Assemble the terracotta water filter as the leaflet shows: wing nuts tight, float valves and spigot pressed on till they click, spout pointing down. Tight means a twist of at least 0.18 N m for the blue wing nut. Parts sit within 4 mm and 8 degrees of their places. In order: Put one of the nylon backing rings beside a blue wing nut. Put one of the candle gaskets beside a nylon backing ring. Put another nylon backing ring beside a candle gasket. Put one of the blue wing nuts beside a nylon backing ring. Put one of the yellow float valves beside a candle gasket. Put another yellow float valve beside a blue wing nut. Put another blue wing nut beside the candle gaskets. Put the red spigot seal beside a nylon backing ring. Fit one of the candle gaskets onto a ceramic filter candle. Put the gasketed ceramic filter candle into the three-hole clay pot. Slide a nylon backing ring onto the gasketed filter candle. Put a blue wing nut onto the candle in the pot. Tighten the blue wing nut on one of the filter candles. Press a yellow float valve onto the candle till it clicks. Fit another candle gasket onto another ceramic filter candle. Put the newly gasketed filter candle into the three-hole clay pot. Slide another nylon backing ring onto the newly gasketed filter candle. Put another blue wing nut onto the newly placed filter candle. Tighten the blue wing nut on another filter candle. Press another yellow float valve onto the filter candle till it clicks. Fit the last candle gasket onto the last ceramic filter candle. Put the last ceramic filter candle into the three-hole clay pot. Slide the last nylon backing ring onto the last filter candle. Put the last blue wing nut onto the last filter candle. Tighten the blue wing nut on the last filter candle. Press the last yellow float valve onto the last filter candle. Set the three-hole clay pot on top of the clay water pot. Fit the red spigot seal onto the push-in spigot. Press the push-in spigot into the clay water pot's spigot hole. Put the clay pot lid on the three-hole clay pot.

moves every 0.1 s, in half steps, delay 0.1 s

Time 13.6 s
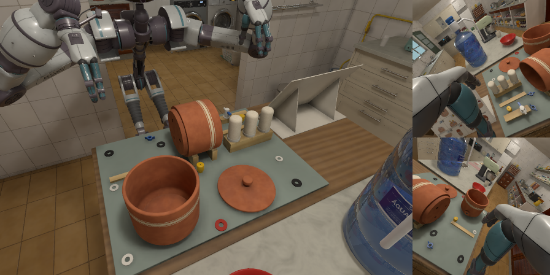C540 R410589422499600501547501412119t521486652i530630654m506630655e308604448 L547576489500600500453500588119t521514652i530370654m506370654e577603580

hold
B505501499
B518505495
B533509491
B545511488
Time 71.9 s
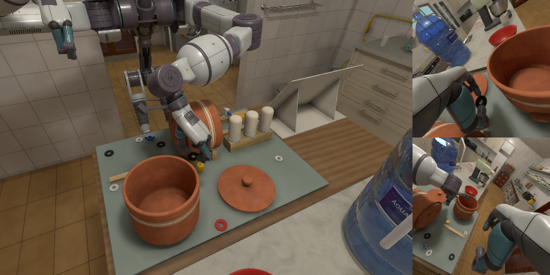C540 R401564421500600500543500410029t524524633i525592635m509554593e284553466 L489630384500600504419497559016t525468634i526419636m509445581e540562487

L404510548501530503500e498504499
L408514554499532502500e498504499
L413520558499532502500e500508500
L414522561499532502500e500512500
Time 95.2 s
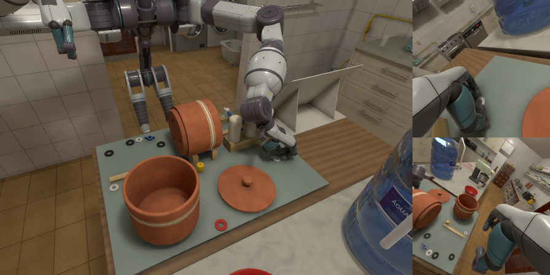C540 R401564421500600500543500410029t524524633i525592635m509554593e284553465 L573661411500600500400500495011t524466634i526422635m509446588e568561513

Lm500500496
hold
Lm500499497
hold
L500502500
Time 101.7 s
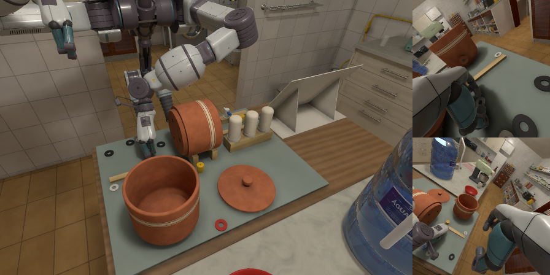C540 R401564421500600500543500410029t524524633i525592635m509554593e284553466 L443660418500600500469500595013t524466634i526421635m509444581e534558483

Lt500506500i499492500m500501507
Lt500504500m500500507
Lm500500507
Lt500500499m500500505
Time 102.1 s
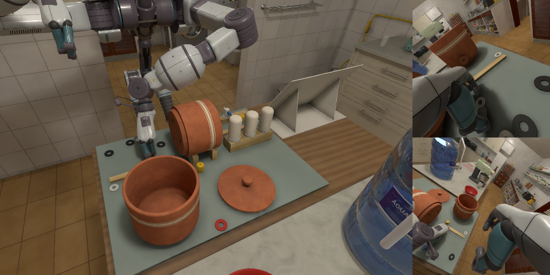C540 R401564421500600500543500410029t524524633i525592635m509554593e284553466 L443660418500600500469500595022t524472634i525413635m509445588e534558483

Lm500501504
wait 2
Lm500500501
L502496501
L502482501
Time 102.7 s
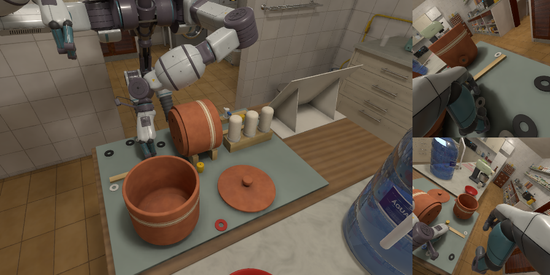C540 R401564421500600500543500410029t524524633i525592635m509554593e284553466 L443660418500600500469500595022t524471633i525413635m509446593e534558483

L500462500t500499500i500501500
L501438503t500498500i500502499m500500499e509458509
L506420507498500499500t500499500i500501500m500499500e514444513
L514408518496502498500t500499500i500501500m500500499e523434522
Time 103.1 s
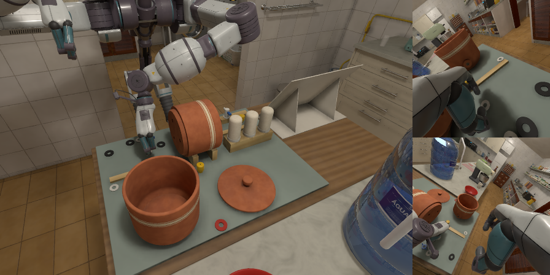C540 R401564421500600500543500410029t524524633i525592635m509554593e284553466 L444651419500600500469500595020t524470633i525414635m509446593e535553484

L521406530495504497500m500500501e532434531
L526400534492504498500e541434539
L530404539494504499500e543440545
L537410540496504500500i500499500e547438551
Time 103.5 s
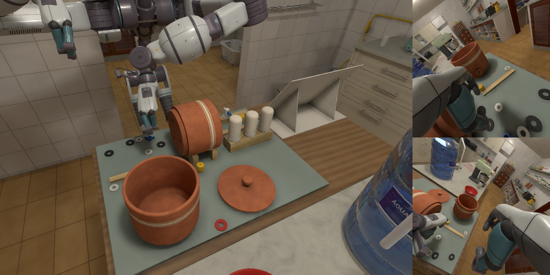C540 R401564421500600500543500410029t524524633i525592635m509554593e284553466 L448631424501600494472506596019t524470633i525414635m509446593e541540490

Re500498500 L542410538494504499500
L551420542494502499500
L559420544494502499500
L572440550496502503500
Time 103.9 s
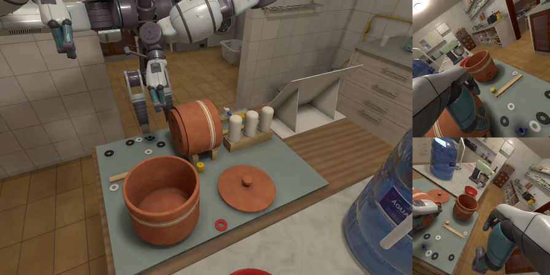C540 R401564421500600500543500410029t524524633i525592635m509554593e284553466 L457613432501599489474511596020t524470633i525414635m509446593e551527502

L581448548496502503500
L589460545496500505500e579492608
L592472544497500505500e575502613
L594484545497500505500e574516619
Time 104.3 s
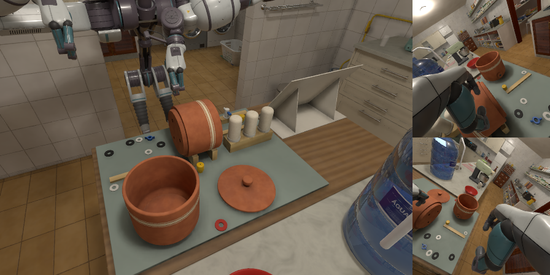C540 R401564421500600500543500410029t524524633i525592635m509554593e284553466 L474604442499599485474514596020t524470633i525414635m509446593e567524522

L597496544498502504500e571526625
L599510543500502504500e562536625
L597520537500500504500e555540621
L593536533502500505500e546546613
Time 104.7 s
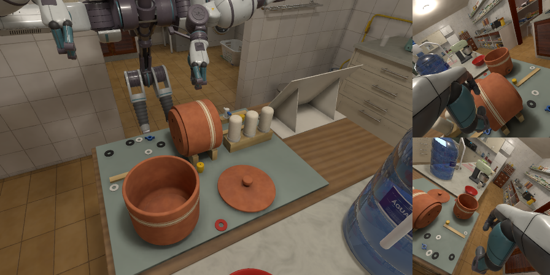C540 R401564421500600500543500410029t524524633i525592635m509554593e284553466 L494603451495599484475514596020t524470633i525413635m509446593e582529547

L585554527505502504500e533550593
L573570515506504501500e526548567
L557588505507506499500e515546534
L538596494508506497500e507538503
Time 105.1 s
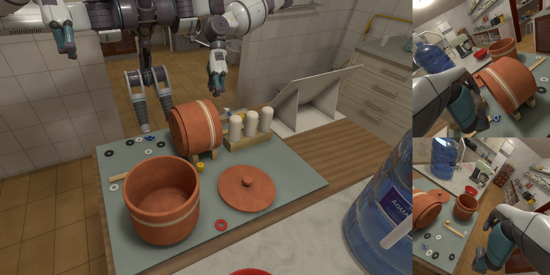C540 R401564421500600500543500410029t524524633i525592635m509554593e284553466 L510615456493599487477511597020t524470633i525413635m509446593e589539566

L521602488511506496500e501534474
L505602480512506493500e496526447
L493600477513508491500e489530430
L489584477509506491500e487526434
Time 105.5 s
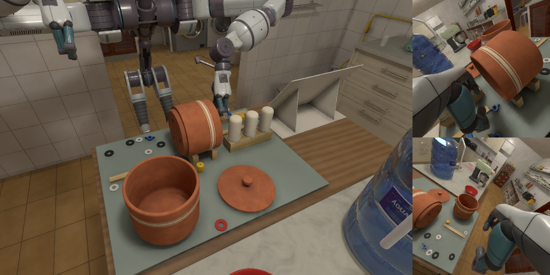C540 R401564421499600500543500410029t524524633i525592635m509554593e285554465 L514636453496600495482504598020t524470633i525413635m509446593e590546562

L489574486505504494500e489522448
L494558495504502497500
L497538496
L500524500
